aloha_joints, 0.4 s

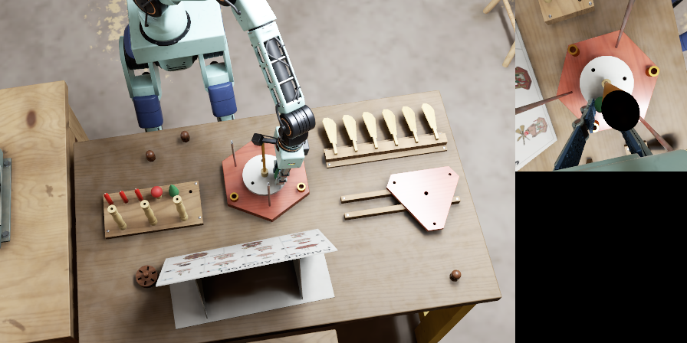R joints -47 47 -25 84 12 56 113, 518 250 68, 0 -16 -99, -100 1 0, 25. Torso joints 393. Base. Camera 1294 134 1747, -43 3 -90, 16 99 -4
[-0.826, 0.828, -0.431, 1.473, 0.205, 0.983, 1.975, 0.18, 0.393, 0.000, 0.000, 0.000]

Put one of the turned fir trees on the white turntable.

[-0.824, 0.841, -0.428, 1.472, 0.207, 0.972, 1.975, 0.01, 0.393, 0.000, 0.000, 0.000]
